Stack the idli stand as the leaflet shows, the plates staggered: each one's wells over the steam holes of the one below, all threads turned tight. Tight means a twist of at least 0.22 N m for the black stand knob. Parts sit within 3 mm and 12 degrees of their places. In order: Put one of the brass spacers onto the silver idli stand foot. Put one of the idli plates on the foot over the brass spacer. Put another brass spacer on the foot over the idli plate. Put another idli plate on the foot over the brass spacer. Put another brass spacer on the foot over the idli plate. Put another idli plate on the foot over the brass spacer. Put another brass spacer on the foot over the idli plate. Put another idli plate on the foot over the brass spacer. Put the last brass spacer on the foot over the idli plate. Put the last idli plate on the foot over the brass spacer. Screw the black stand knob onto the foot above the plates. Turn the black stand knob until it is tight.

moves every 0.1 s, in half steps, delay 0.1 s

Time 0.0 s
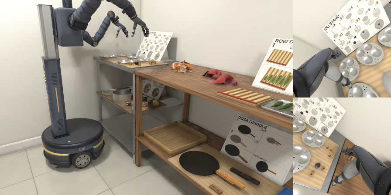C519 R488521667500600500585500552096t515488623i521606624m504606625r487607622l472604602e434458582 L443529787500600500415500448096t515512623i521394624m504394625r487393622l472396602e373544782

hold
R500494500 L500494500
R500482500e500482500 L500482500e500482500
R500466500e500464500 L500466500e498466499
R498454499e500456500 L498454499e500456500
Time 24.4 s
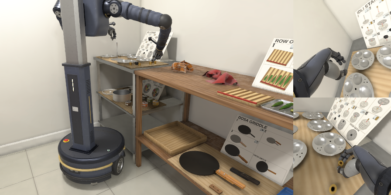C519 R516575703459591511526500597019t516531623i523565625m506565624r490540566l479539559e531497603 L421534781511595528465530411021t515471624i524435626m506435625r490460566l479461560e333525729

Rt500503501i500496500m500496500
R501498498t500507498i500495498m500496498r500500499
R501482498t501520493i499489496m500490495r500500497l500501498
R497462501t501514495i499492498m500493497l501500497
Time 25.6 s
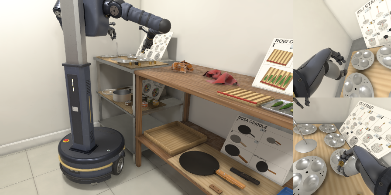C519 R492553717458591505512500599011t516533624i523559625m506560625r490540559l479540553e530506613 L421534781511595528465530411021t515471624i524435626m506435625r490460566l479461560e333525729

R399452556500482500500t500507498i500497499l500501499
R399452557500482500500t500508498i499496499r499501499l500501499
R399452557500484500500
R399452556500484500500r500501499l500501499
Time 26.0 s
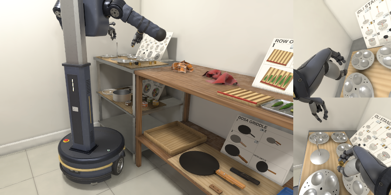C519 R469543729458591499499500600012t515532624i524559625m506561625r490541557l478541552e524519634 L421534781511595528465530411021t515471624i524435626m506435625r490460566l479461560e333525729

R404454553502484501500r500502499
R413460548502486501500
R435470535500488500500
R459480523500492500500
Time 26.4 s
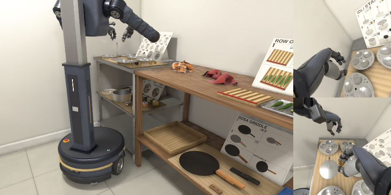C519 R448533741458591495487500599012t515532624i524559625m506561625r490543556l478542551e514522658 L421534781511595528465530411021t515471624i524435626m506435625r490460566l479461560e333525729

R479490511
R493496502
hold
hold
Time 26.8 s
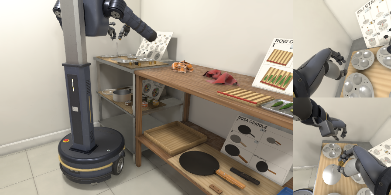C519 R442531744459591493483500599012t515532624i524559625m506561625r490543556l478542551e511521665 L421534781511595528465530411021t515471624i524435626m506435625r490460566l479461560e333525729

Rt501508498
hold
R498500499
R485500499501500498500
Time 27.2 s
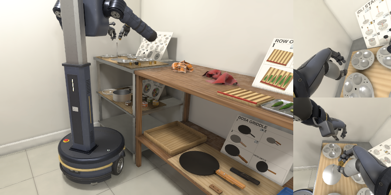C519 R442530744458591493483500599012t515532624i524559625m506560625r490543556l478542551e511521665 L421534781511595528465530411021t515471624i524435626m506435625r490460566l479461560e333525729

R469502497503500497500
R465504495503500497500
R472508496503500497500
R484510498
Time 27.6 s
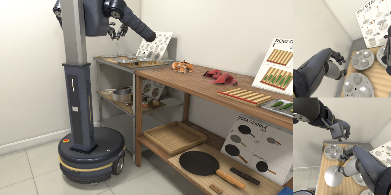C519 R436531744460592495483498599012t515532624i524559625m506560625r490543556l478542551e509522667 L421534781511595528465530411021t515471624i524435626m506435625r490460566l479461560e333525729

R494516500
R500518500
R501520498
R501532498
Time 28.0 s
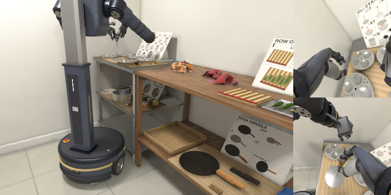C519 R435535743461592495483498599012t515532624i524559625m506560625r490543556l478542551e507524666 L421534781511595528465530411021t515471624i524435626m506435625r490460566l479461560e333525729

R500546500
R502568501
R500584500
R500594500e494526472
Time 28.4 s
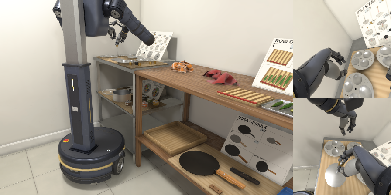C519 R435547743461592495483498599012t515532624i523559625m506560625r490543556l478542551e507528662 L421534781511595528465530411021t515471624i524435626m506435625r490460566l479461560e333525729

R500592500
R501580498
R500566500
R500548500
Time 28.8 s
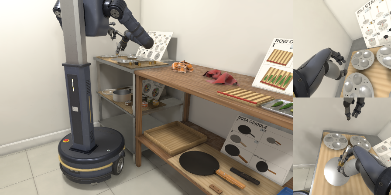C519 R435566743461592495483498599012t516532624i523559625m506560625r490543556l478542551e505534657 L421534781511595528465530411021t515471624i524435626m506435625r490460566l479461560e333525729

R500532500
R501516498
hold
R500500500
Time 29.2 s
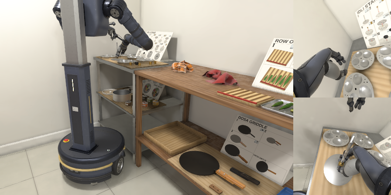C519 R435572743461592495483498599012t516532624i523559625m506560625r490543556l478542551e503536655 L421534781511595528465530411021t515471624i524435626m506435625r490460566l479461560e333525729

hold
Rt500506498i499497499m500497499 Lt500504500i500496500m500496500
R500500500500498500500t500502500i500499500m500499500
Rt500499500i500501500m500501500
Rt500498500i500502500m500502500
R502498501t500497500i500504500m500504500
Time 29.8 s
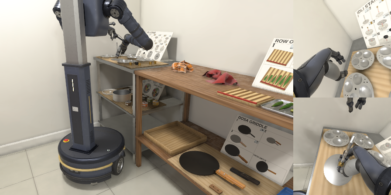C519 R435572743461592495482498598014t515531624i524559625m506561625r490543556l478542551e503536655 L421534781511595528465530411028t515475624i524432626m506432625r490460566l479461560e333525729

R512486502500502500500t500496500i500505500m500505500
R528470504498500499500t500495500i500507500m500506500r500498504l500498504
R550452509496490499500r500499504l500499503
R567444511495476496500r500498507l501498506
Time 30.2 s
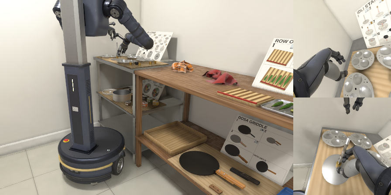C519 R438569744461592495483498598024t515527624i523565625m506566625r490543557l478541551e505534655 L421534781511595528465530411029t515475624i524431626m506431625r490460566l479461560e333525729

R570460512490456494500r500499504l500500503
R565482510487436491500i500501500r500500503l500500503
R557492509487426489500m501500500r500500502l500500502
R555494506488426487500r500500502
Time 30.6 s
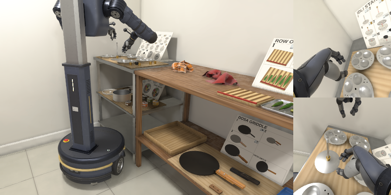C519 R453561745470593477453506588028t515525624i523568625m506569625r490541563l478540557e511523663 L421534781511595529465531411029t515475624i524431626m506431625r490460566l479461560e333525729

R554494504489426485500r500500502
R554496499491426484500r500500502l501500501
R551496496494426483500r500499501
R549498491496426481500l500499501
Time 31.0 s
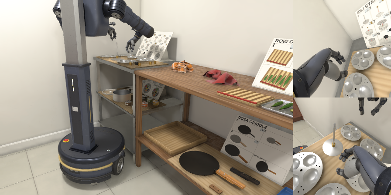C519 R467560746499592460415520548029t515525624i523569625m507569625r490541565l478540558e505513679 L421534781511595528465530411029t515475624i524431626m506431625r490460566l479461560e333525729

R546500486499428480500l500499501
R546502481502428479500
R544502476503426480500
R539504470505428481500 L503500497500502500500
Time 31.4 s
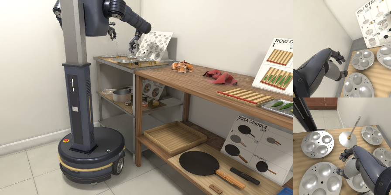C519 R479560743532589468406533496029t515525624i523569625m507569625r490540566l478539560e500507686 L421534782511595528465530411029t515475624i524431626m506431625r490460566l479461560e333525729

R539504466509428482500e535492475 L515508489498506499500
R539504461510428485500e546490464 L532518478496510500500
R537506454512430485500e552492454 L555530463492518503500
R536508452513430488500 L575542450491524507500
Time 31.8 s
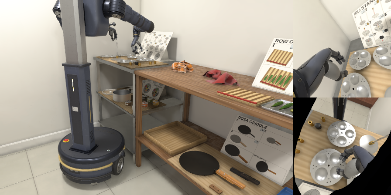C519 R488560737555584499427547451029t515525624i523569625m507569625r490540566l479539560e507505681 L425536779512596526462529412029t515475624i524431626m506431625r490460566l479461560e335525728

R535510447512430490500 L588548439489528506500
R533510442514430491500 L593552437488530508500
R530510439517430494500 L595552436488532508500e563504497
R529510436519430496500 L594552435488532508500e566500495
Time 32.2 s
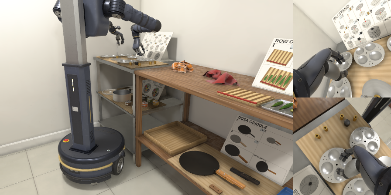C519 R496562727552577538466559427029t515525624i523569625m507569625r490540566l479539560e520503666 L443547766511598516443519420029t515475624i524431626m506431625r490460566l479461560e347528727

R529510436518430498500 L594552435490532509500e572502491
R531512437517432500500 L595552436490532509500e578500487
R529512441518434503500 L589550440490530509500
R527510446516440504500 L581544445493526508500
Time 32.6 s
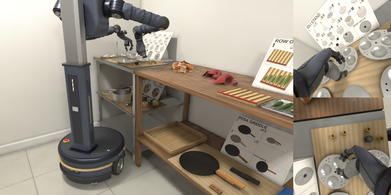C519 R501564714524568569507570429029t515525624i523569625m507569625r490540566l479539560e532498640 L464559752506600505424508436029t515475624i524431626m506431625r490460566l479461560e364528726

R520506460512454502500 L561534457495520507500
R512504475507470503500 L539522472496512505500e536484495
R504502489503484503500 L517512489497506501500e514480508
R501502498 L504504500e503486510
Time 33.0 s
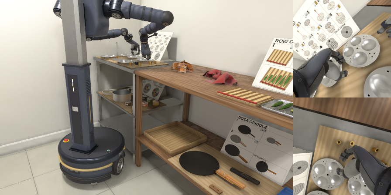C519 R505566705495561579529577443029t515525624i523569625m507569625r490540566l479539560e535490619 L478567741500600500414500448029t515475624i524431626m506431625r490460566l479461560e377526722

R502500501500498500500
hold
hold
hold
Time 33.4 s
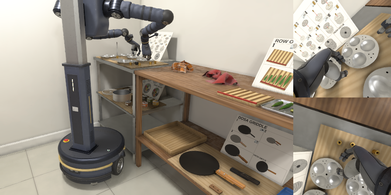C519 R505566705492560579530577444029t515525624i523569625m507569625r490540566l479539560e535490617 L479567741500600500414500449029t515475624i524431626m506431625r490460566l479461560e377524724

hold
hold
R498500499
L497500501
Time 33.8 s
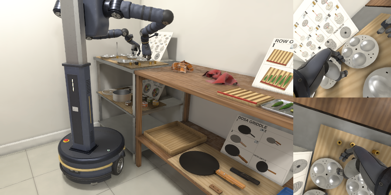C519 R505566705492560579530577444029t515525624i523569625m507569625r490540566l479539560e535490617 L479567741500600500414500449029t515475624i524431626m506431625r490460566l479461560e377524724

hold
hold
hold
Rt500503500i500499500m500499500 L501512498e500492504
Rt501514497i499494499m499494498r500501498l500500498 L501526498e499488508
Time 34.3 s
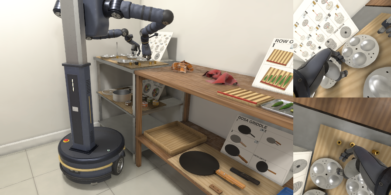C519 R505566705492560579530577444029t515525624i523569625m507569625r490540566l479539560e535490617 L478567742500600500414500449029t515475624i524431626m506431625r490460566l479461560e377524724

Rt500504500i500499500m500499500r500501500l501500500 L500528500
R499502502t501514496i499493498m500493498r500500499l500501499 L499526502
R497506514t499495502i501500501m500501502r500500501l500500501 L500524500e501502498
R496512526t500504499i500498500m500498500r500500499l500500499 L500522500e501496503
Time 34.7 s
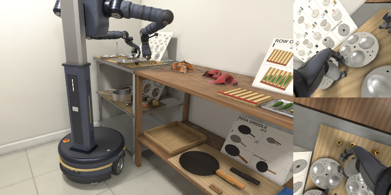C519 R505566705492560579530577444016t516534623i523565625m506565624r490541565l479539559e535490617 L479573741500600500414500449029t515475624i524431626m506431625r490460566l479461560e377524724

R496516533t499491502i501503501m500503501r500500501l500500501
R495518535 L500508500i501498500
R495518535
R497514531
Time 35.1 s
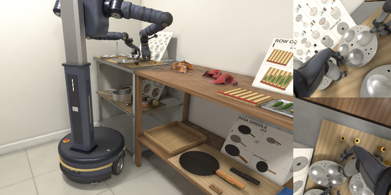C519 R504569711492560579530577444020t515530624i524565625m506565625r490540566l478539559e534493624 L479576742501600500414501449028t515475624i523433625m506431625r490460566l479461560e377523724

R497508518 Li501497501
Li501496501
hold
hold
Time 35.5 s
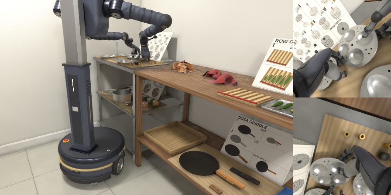C519 R503571716492560579530577444023t515528624i524566625m506566625r490540566l478539560e534496628 L479576742501600500414501449028t515475624i524433625m506431625r490460566l479461560e377523724

Li500495501
hold
R503502499
hold
Li501495502
Li501494502
hold
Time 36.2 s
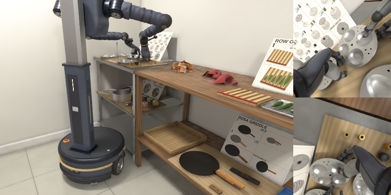C519 R503571715492560579530577444023t515528624i524566625m506566625r490540566l478539560e534496628 L479575742501600500414501449028t515475624i523433625m506431625r490460566l479461560e377523724

Rt500505500i500497500m500497500 Lt500496500i501500501m500504500
R501500503i500496500m500496500 Lt501492498i500504499m500504499l500500499
R500500504500498500500t500505500i500496500m500496500 Lt502481495i499510497m500509497r500500497l501500497e502492505
Rt500504500i500496500m500496500 Lt502473490i498516495m500512495
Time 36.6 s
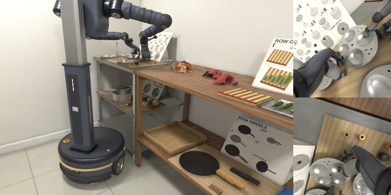C519 R504571716492560579530577444016t515532624i524563625m506563625r490540566l478539560e534496628 L479575742501600500414501449020t516470623i523434625m506435625r490460566l478461559e377523724

Rt500504500i500496500m500496500 Lt501482494i499511497m500509497r500500497l501499497e501488509
Rt500504500i500495500m500501500 Lt498514505i501492503m500494503r500500502l500500502
Rt500504500i500495500m500502500 Li501491503m500491504r500500502l500500502
Rt500504500i500495500
